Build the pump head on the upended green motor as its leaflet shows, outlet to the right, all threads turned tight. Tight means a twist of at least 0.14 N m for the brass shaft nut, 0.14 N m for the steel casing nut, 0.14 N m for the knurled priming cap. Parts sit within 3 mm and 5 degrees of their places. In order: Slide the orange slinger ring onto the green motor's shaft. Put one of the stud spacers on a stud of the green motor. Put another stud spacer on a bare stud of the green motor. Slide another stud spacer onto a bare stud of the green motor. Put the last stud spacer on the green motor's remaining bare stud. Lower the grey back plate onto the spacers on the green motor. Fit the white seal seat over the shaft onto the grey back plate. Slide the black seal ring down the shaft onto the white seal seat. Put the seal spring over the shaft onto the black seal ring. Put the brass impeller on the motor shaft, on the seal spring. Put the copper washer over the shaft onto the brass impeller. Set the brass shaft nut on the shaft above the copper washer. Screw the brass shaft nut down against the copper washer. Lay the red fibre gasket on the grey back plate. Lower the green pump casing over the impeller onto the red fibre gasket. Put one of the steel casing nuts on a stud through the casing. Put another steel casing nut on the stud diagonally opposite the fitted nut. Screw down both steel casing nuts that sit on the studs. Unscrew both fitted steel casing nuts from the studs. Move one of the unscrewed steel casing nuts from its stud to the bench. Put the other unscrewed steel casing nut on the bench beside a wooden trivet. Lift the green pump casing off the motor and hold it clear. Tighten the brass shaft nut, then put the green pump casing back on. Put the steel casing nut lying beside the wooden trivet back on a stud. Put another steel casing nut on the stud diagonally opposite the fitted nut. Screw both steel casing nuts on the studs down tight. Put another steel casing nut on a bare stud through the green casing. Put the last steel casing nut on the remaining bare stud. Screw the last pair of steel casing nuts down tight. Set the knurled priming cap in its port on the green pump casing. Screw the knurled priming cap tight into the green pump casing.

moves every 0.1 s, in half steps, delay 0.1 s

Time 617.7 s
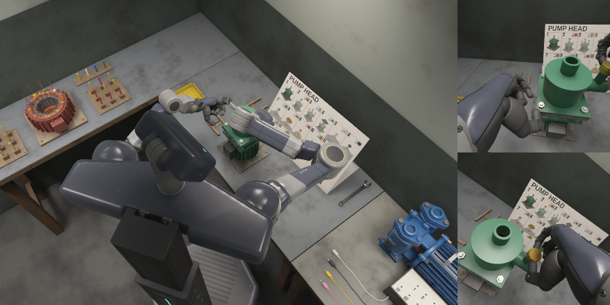C558 R515798465491599511578500563011t515529606i520565608m506545562r490542556l478541551e567761407 L481810484550582471449501414013t517473607i517433608m507457574r490460566l479461559e387808437

R499502497500502500500t507517492r500501500
hold
hold
R498502499500518500500e489476517
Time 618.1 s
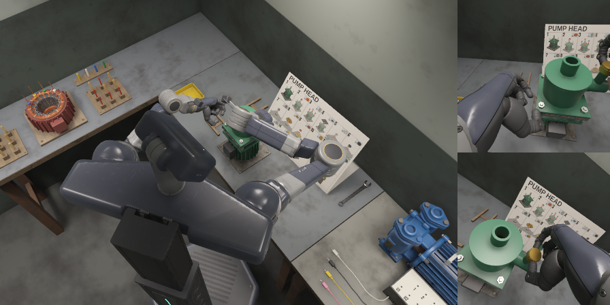C558 R515798465492599511579500561011t516529606i520565608m506545562r490543556l478541551e566760408 L481810484550582471449501414013t517473607i517433608m507457574r490460566l479461559e387808437

R498502499500530500500e480460528
R498502499500524500500
hold
hold
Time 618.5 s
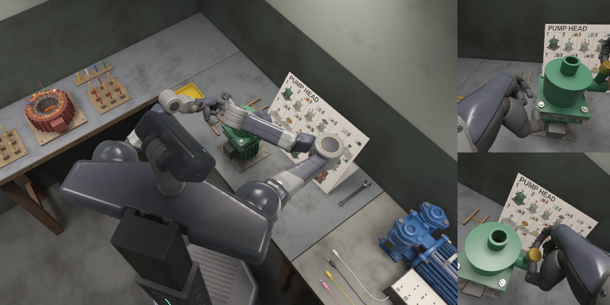C558 R515799465494599512587499550011t515529606i520565608m506545562r490543556l478541551e564755412 L481810484550582471449501414013t517473607i517433608m507457574r490460566l479461559e387809437

hold
Rt504509496i500490495
Rt499500500i500499500
Rt500498500i500501500
Rt500497500i501503500
Rt500495501i500504500
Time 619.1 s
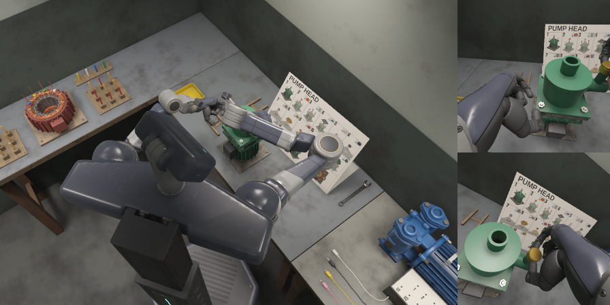C558 R515799465494599512587500549013t515528606i520566609m506545562r490543556l478541551e564755412 L481810484550582471449501414013t517473607i517433608m507457574r490460566l479461559e387809437

Rt500494500i499507500m500499503r500499502l500499501
Rt501496500i498505499m500499506r500500504l501497503
Ri497502499r500499504l500498505
Rt501500500m500500506
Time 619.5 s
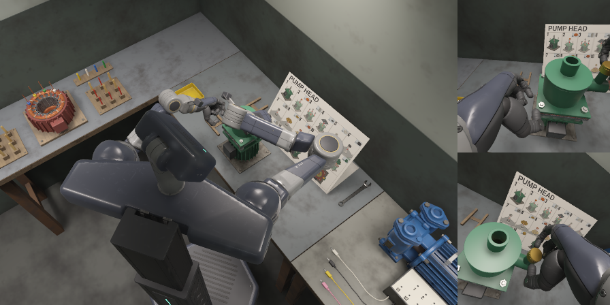C558 R515799465494599512587500548022t515522606i519572608m506544566r490542558l478540553e564756412 L481810484550582471449501414013t517473607i517433608m507457574r490460566l479461559e387809437

Rm500500506r500497504l500500502
R499498497500492500500r500499505l501500502e507482494
R501498498500478500500t501500500m500500503r500499504e522474479
R501500498500468500500l501500502
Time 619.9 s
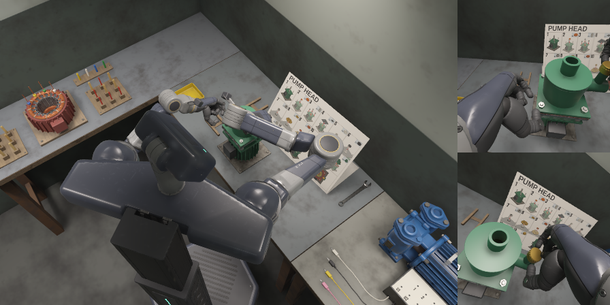C558 R515799465493599512586500551022t516521606i517572608m506544572r490540564l478539557e564754412 L481810484550582471449501414013t517473607i517433608m507457574r490460566l479461559e387808437

R501500498500464500500r500500501l500500502
R501500498500462500500m500500502
R502500501500462500500
R502500501501464503500e525498460
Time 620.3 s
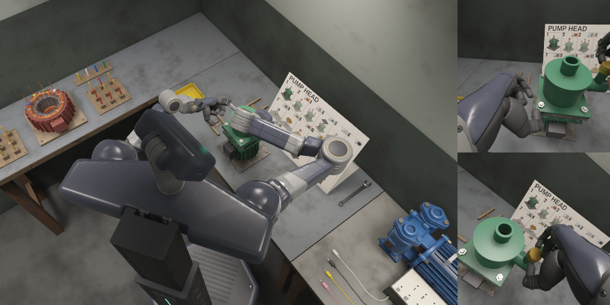C558 R515799465491599509570500571022t517521606i517572608m506544573r490540566l479539559e570752405 L481810484550582471449501414013t517473607i517433608m507457574r490460566l479461559e387808436

R500500500501464503500
R500500500500464500500
R498500499500464500500
R498500499500464500500
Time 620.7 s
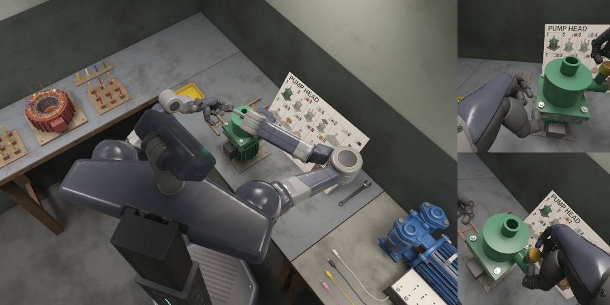C558 R515799465488599507548500588022t517521606i517572608m506543574r490540566l479539559e575752397 L481810484550582471449501414013t517473607i517433608m507457574r490460566l479461559e387808436

R498500499500464500500m499500502
R500500500500464500500e515504467
R500500500499464502500
R500500500499472502500m500501502
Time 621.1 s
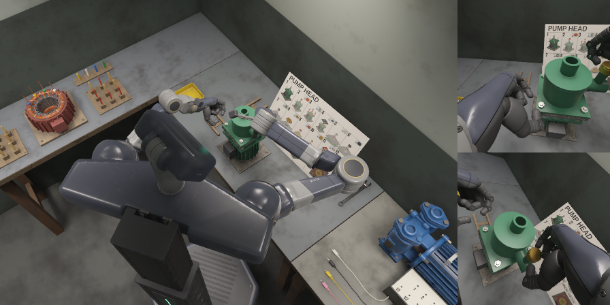C558 R515799465487599503523500597021t517521606i517572608m506543574r490540566l479539559e578753389 L481810484550582471449501414013t517473607i517433608m507457574r490460566l479461559e387808436

hold
hold
hold
Rt500505500i500495500m501500500
hold
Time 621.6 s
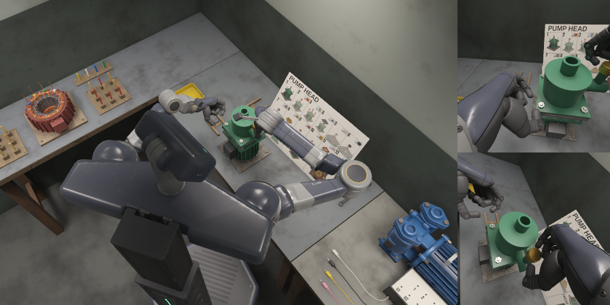C558 R515799465486599501510500599022t517521606i517572608m506543575r490540566l479539559e580754387 L481810484550582471449501414013t517473607i517433608m507457574r490460566l479461559e387808437

Ri500495500
Ri501495500
Rt501501500i501495500
Rt501502500i500501500
Rt500501500i500499500
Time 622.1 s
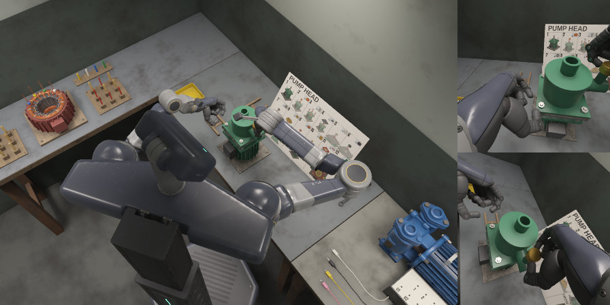C558 R515799466486599501511500599013t517527607i518565608m507543574r490540566l479539559e580754387 L481810484550582471449501414013t517473607i517433608m507457574r490460566l479461559e387808436

Rt500505498i501492497m500500499r500500499l500500499
Rt501512495i503485493m500500497r500500497l501500498
Rt502517492i504482489l501501497
R497500497i503482490m500500497r500500497
Rt501518492i502481490m500500497r500500497l501500498
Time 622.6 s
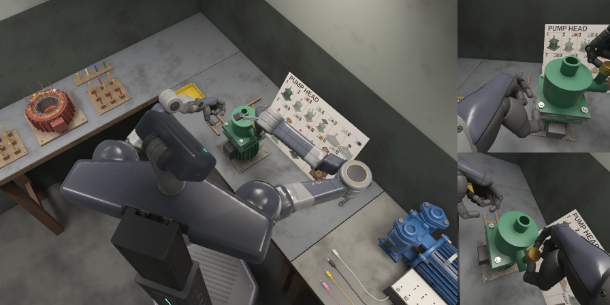C558 R516799466486599501511500599011t519528606i525564608m507543571r490540563l479540556e580754386 L481810484550582471449501414013t517473607i517433608m507457574r490460566l479461559e387808436

R493500497501506498500m500500497r500500497l500500498
R497500497501522498500m500500497r500500497l500500498
R504502495500534500500e491490522
R506502496500538500500t506517491i504480488m500500497r500501497l500501498
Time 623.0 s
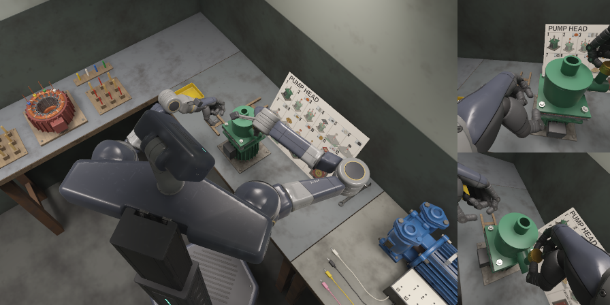C558 R514798466486599503520500598011t513529606i517565609m507543568r490540560l479540554e579754388 L481810484550582471449501414013t517473607i517433608m507457574r490460566l479461559e387808436

R506502496501540498500
R506502496501540498500t509517492m500500497l500501498
R504502495498538499500m500501498r499501499
R504502495498540499500e483492536
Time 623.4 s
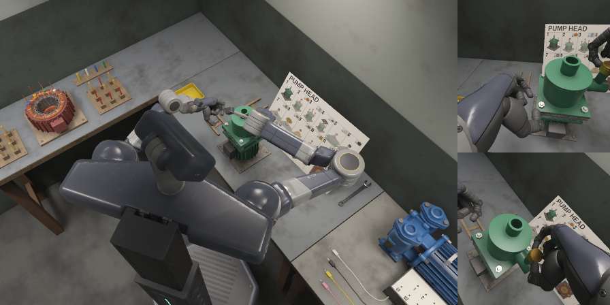C558 R514798466488599507545499589010t511529606i522565609m507544564r490541557l478541552e576753395 L481810484550582471449501414013t517473607i517433608m507457574r490460566l479461559e387808436

R504502495498540499500
R507502494498540499500t510517492m500501499r500501499l500501499
R507502492500540500500
R508502490500540500500
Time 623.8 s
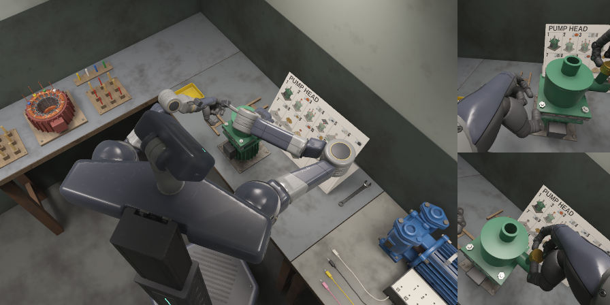C558 R514799466490599510567500574010t513529606i522564609m507545563r490542556l478542551e571752403 L481810485550582471449501414013t517473607i517433608m507457574r490460566l479461559e387809437

R510500491498532499500
hold
hold
R512500487498520499500e491488511
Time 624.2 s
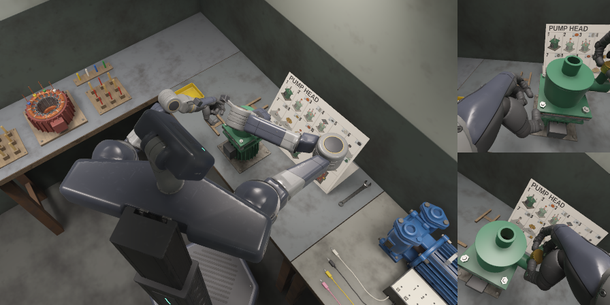C558 R513799467491599511578500562009t518531606i522563609m507545563r490542556l478542551e567752409 L481810485550582471449501414013t517473607i517433608m507457574r490460566l479461559e387809437

R512502487498534499500e479468524 Le501492498
R512502487499528497500t501515492i499482489r500501500e484474519
Re496492505
R511500483500504500500
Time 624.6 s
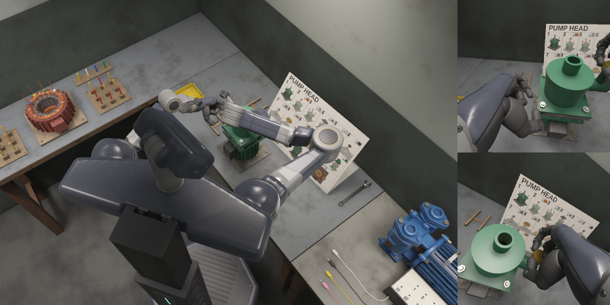C558 R514799467494599512587499550006t521533605i523561608m507545563r490543556l478542551e564748412 L481810485550582471449501414013t517473607i517433608m507457574r490460566l479461559e387808436

Rt499516492i499482489
R510500485t499512494i498485492
Rt500504498i499495497
Rt501499500i501501500
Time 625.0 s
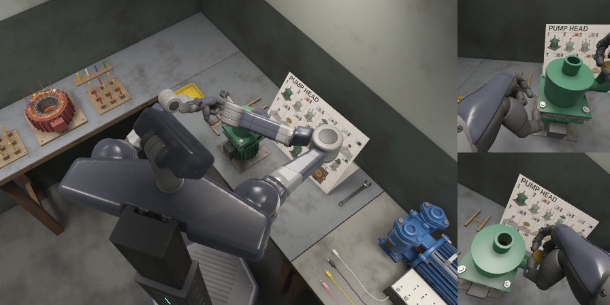C558 R514799467493599512587500549004t522534606i525560608m507545563r490543556l478542551e564748412 L481810485550582471449501414013t517473607i517433608m507457574r490460566l479461559e387808436

Rt499497500i499504500
Rt499495500i500503499
Rt498496501i500503499
Rt496491500i498508499m500499505r500498503l500498504
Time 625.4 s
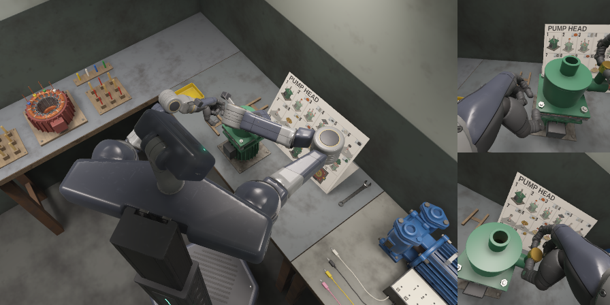C558 R515799465494599512587500549012t523529606i524566609m507545563r490543556l478542551e564748412 L481810484550582471449501414013t517473607i517433608m507457574r490460566l479461559e387808436

Rt494491500i494508499m500498507r500499503l500499503
Ri495505499m500498508r500498506l501498506
Rt498500500i496501500m500500506r500500504l501500503
Ri498499500r500500504l500500503
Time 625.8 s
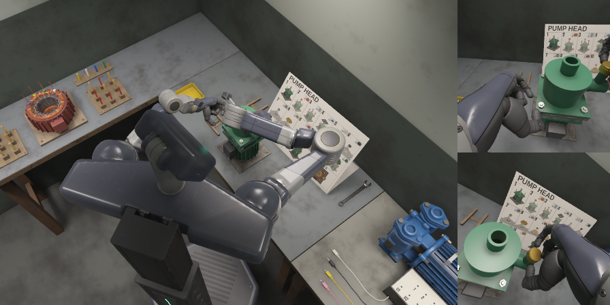C558 R515799465494599512587500549024t517520606i519573607m507543571r490541561l478540556e564748412 L481810484550582471449501414013t517473607i517433608m507457574r490460566l479461559e387808436

Rm500501502r500500502l500500502
R501498498500498500500i499499500m499500502r500500502
R501500498500486500500m499500502
R501500498500472500500m499500502r500499501l501500501
R501500498500464500500r500499501
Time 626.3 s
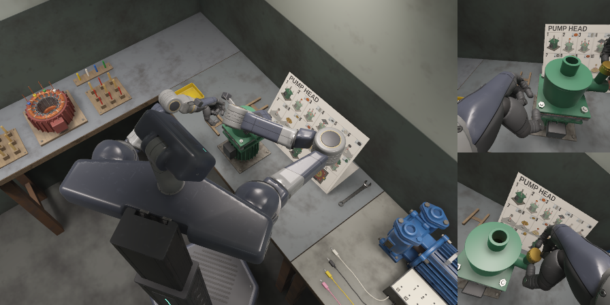C558 R515799465493599512585500552021t517522606i517572608m506543573r490541565l478540558e565748411 L481810484550582471449501414013t517473607i517433608m507457574r490460566l479461559e387808436

R500500500500464500500m500500502r500499501e530494464
R500500500500464500500
R500500500500464500500m501501502
R500500500499464502500
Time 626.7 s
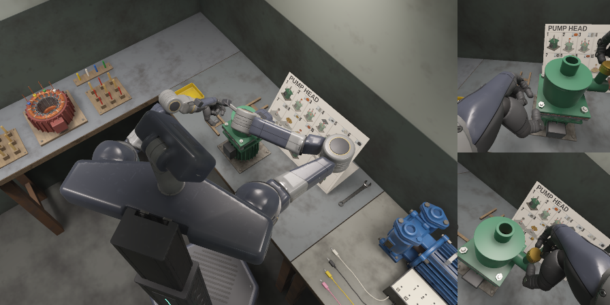C558 R515799465491599509568500573021t517522606i517572608m506543574r490540566l479540559e571747404 L481810484550582471449501414013t517473607i517433608m507457574r490460566l479461559e387808437

R501500498499464502500e522502461
R501500498502464501500m500501502
R500500500502464501500
R500500500499464502500
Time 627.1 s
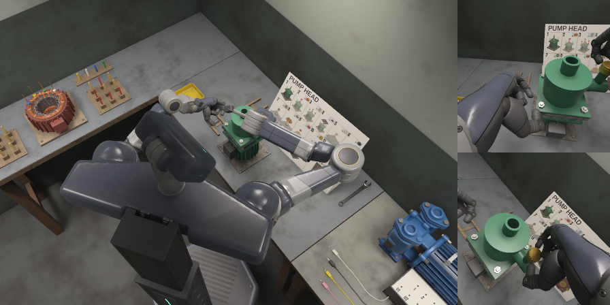C558 R515799465488599506546500589021t517522606i517572608m507544574r490540566l479540559e576748396 L481810484550582471449501414013t517473607i517433608m507457574r490460566l479461559e387809437

R500502500500464500500e512504470
R500502500500464500500
R498502499500464500500
R498502499499466502500m499500501
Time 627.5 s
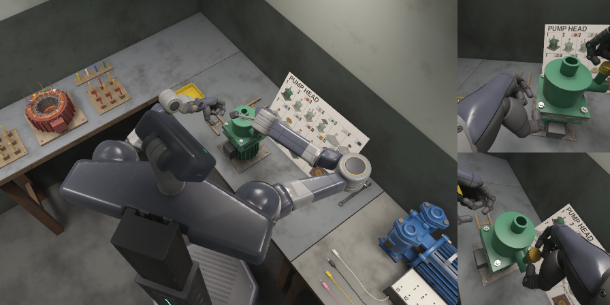C558 R515799465487599503520500598021t517522606i517572608m507544574r490540566l479540559e579749389 L481810484550582471449501414013t517473607i517433608m507457574r490460566l479461559e387808437

R498500499499464502500
R497500501500464500500e506502485
R497500501500464500500
R498500499500464500500
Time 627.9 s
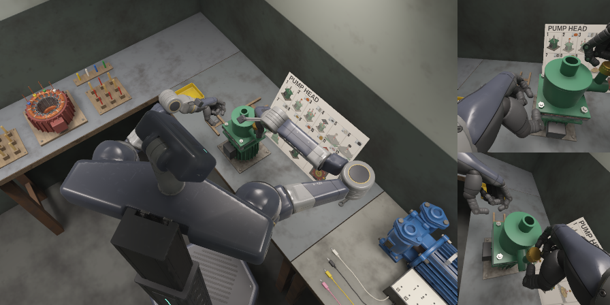C558 R515799465486599499493500600021t517522606i517572608m506543574r490540566l479540559e581750384 L481810484550582471449501414013t517473607i517433608m507457574r490460566l479461559e387808437

R498500499500466500500
R498500499500480500500
hold
Rm501500501
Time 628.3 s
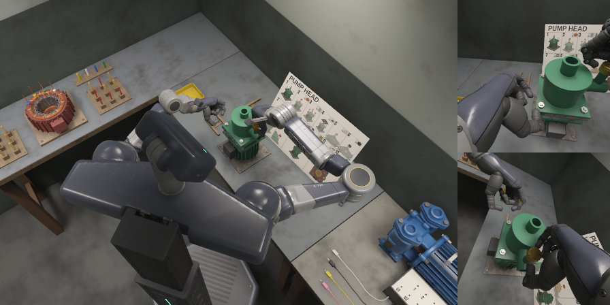C558 R515799466487599496471500596021t517522606i517572608m506543574r490540566l479540559e581753383 L481810484550582471449501414013t517473607i517433608m507457574r490460566l479461559e387808437

R497500497500500500500t500504500i500496500
Rt501505500i501495500m501500500
Ri501495500
Ri500495500
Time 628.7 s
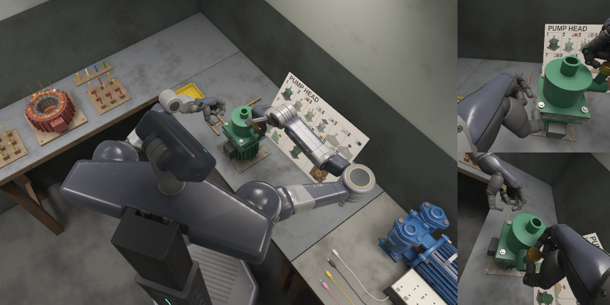C558 R515799466487599496471500596015t517526606i517568608m507543574r490540566l479540559e581753383 L481810484550582471449501414013t517473607i517433608m507457574r490460566l479461559e387808437

Rt500501500i499500500m499500500
Rt500502500i500501500
hold
Rt500505498i501492497m500500499r500500499
Rt501511495i503485494m500500497r500500497l500500497
R498500499t502516492i504481490
Ri503483491m500500497r500500497
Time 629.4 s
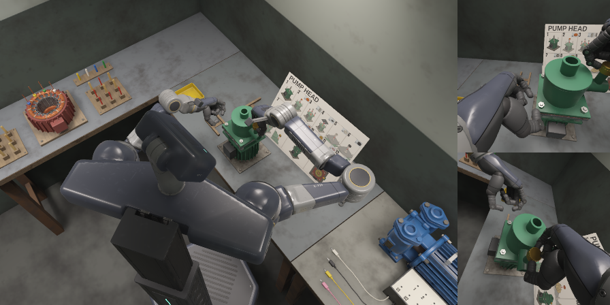C558 R515799466487599496471500596011t517529606i518566607m506543572r490540564l479540558e581753383 L481810484550582471449501414013t517473607i517433608m507457574r490460566l479461559e387808437

Rt501518492i502482491m500500497r500500497l501500498
R497500497500502500500m500500497l501501498
R497500497500514500500m500500497r500500497l500501498
R495500496500528500500
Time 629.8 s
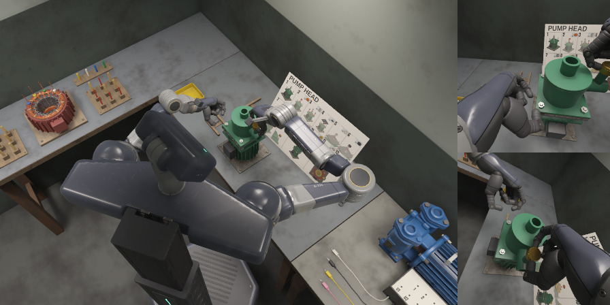C558 R516799466487599496472500596011t519529606i524565608m506544569r490540561l479540555e581753383 L481810484550582471449501414013t517473607i517433608m507457574r490460566l479461559e387808437

R495500496501534498500i495483490m500500497r500501497l500500498e501478509
R495500496501534498500
R501502498501536498500t507517492i498481489m500500497l500501498
R511502500500540500500i503481489m500501498r499501499
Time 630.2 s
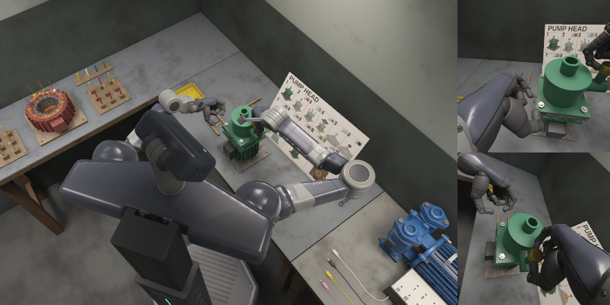C558 R514798465486599499496500600010t511530606i518566609m506544565r490541557l479541552e580749385 L481810484550582471449501414013t517473607i517433608m507457574r490460566l479461559e387808436

R512502498500540500500
R512502496499540497500e489488528
R512500496499540497500r500501499e489482528
R512500496501540498500
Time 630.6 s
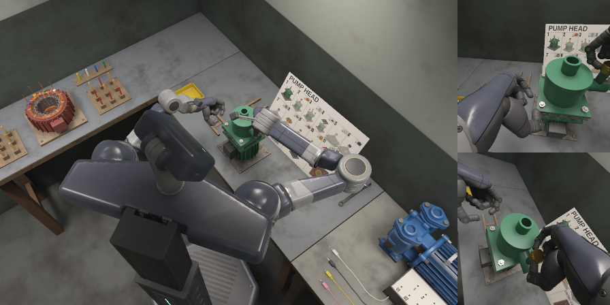C558 R513799465486599503520500598010t513529606i521565608m506545563r490541557l478542552e579748389 L481810485550582471449501414013t517473607i517433608m507457574r490460566l479461559e387808437

R515500495501540498500
R516500493500540500500
R517500494498542499500
R518500492499542497500t507515492r500501500e482490534
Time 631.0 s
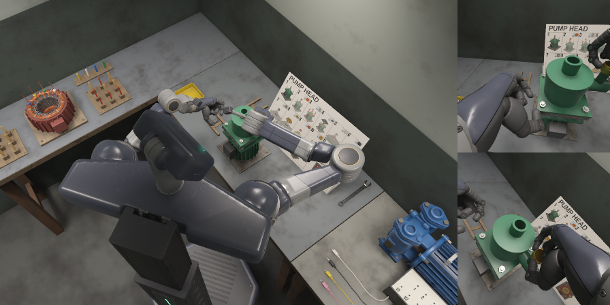C558 R513799466487599507544500590009t516531606i521564608m506545563r490542556l478542551e575747396 L480810485550582471449501414013t517473607i517433608m507457574r490460566l479461559e387808437

R519500490499542497500t500512493e480488533
R518500488499540497500t499513494i501482490
R518498483500540500500
R518498482500538500500t498511495i502483490
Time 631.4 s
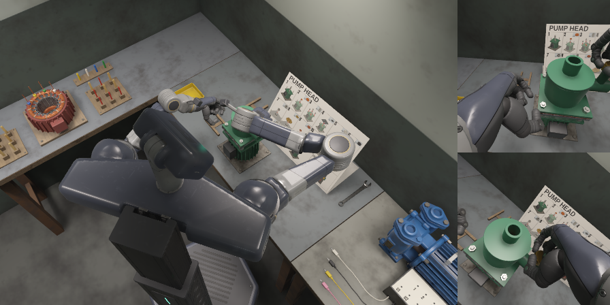C558 R513799467490599510567500574000t522539603i520560607m506545563r490543556l478542551e570745405 L481810485550582471449501414013t517473607i517433608m507457574r490460566l479461559e387808437

R518498477498526499500t498509495i503483490
Rt497509495i503484490
Rt497510495i503483490
Rt497511494i503483489
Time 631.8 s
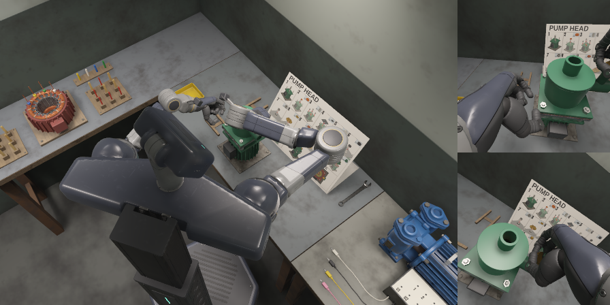C558 R513799468491599511579500561000t523543602i519555607m506545563r490543556l478542551e567746409 L481810485550582471449501414013t517473607i517433608m507457574r490460566l479461559e387808437

Rt498510494
R512500481t497503498i502490493m500500502r500499502l501499501
R508502486t495489503i499506498m500499507r500496504l501498503
R506502491t494479503i497516500m500499509r500498505l501498505
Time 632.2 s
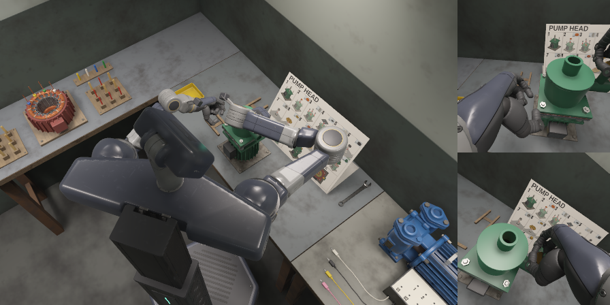C558 R513799468492599511579500561000t524544604i521555608m506545564r490543557l478541552e566746409 L481810485550582471449501414013t517473607i517433608m507457574r490460566l479461559e387808436

R505502498t494478503i495519500m500500506r500499504l500499504
R511502500t496484502i496518500m500500506r500500503
Rt498494500i498507500m500500503r500500502l500500502
Rt499499499i499500500m500501504r500500502
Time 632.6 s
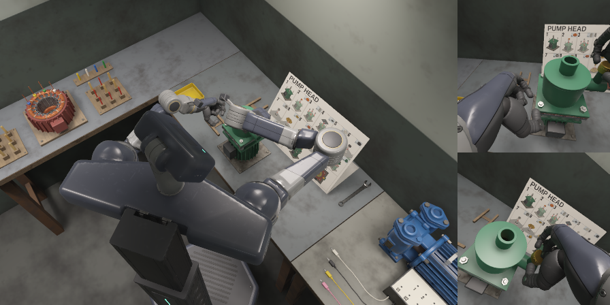C558 R514799467492599511580500561022t518521607i517574607m506543571r490540562l479539557e566746410 L481810484550582471449501414013t517473607i517433608m507457574r490460566l479461559e387808436

Ri500497500m500501504r500500502l500500502
R500502500m500501505r500500502l500500502
R502502496i500499500r500500502
R502502494m500501504
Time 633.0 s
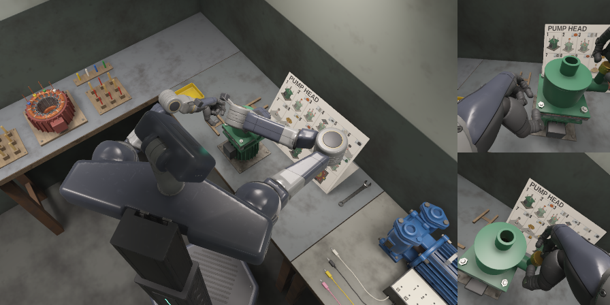C558 R514799467492599511580500560023t517520606i517573607m506543573r490540565l478539559e566746410 L481810484550582471449501414013t517473607i517433608m507457574r490460566l479461559e387808437

R505502493m500501504
R506504491
R506504490
R507504488
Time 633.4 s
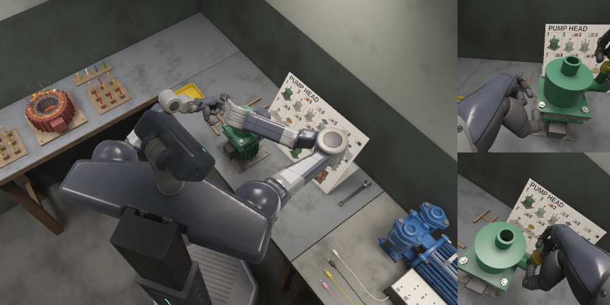C558 R514798467492599511579499561023t517520606i517573607m506543575r490540566l478539560e566746410 L481810485550582471449501414013t517473607i517433608m507457574r490460566l479461559e387808437

R507504488500498500500e508498490
R506502491500484500500m500501502e517496479
R504502495499472502500e524496469
R503502497499466502500m499501501
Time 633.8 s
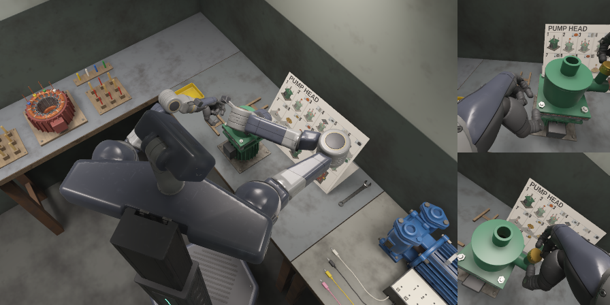C558 R515798465492599510574500567023t517520606i517573607m506544575r490540566l478539560e569745405 L481810484550582471449501414013t517473607i517433608m507457574r490460566l479461559e387808436

R503502499502464501500
R502502501502462501500
R502500501500464500500
R502500501500478500500
